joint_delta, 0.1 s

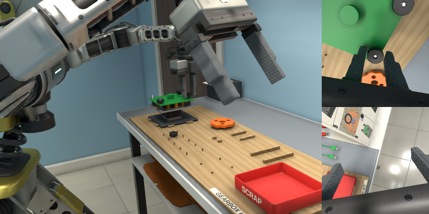R joints 125 70 -96 88 -110 102 -123, 470 -514 288, 37 -41 -83, -74 -67 0, 110. L joints 104 40 -99 87 101 -90 164, 499 206 109, 0 0 -100, 88 48 0, 29. Torso joints 303. Base. Camera 328 -906 378, 6 96 -27, 99 -8 -8

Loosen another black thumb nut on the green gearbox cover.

R500500500500500500500500 L498500504500498498406510
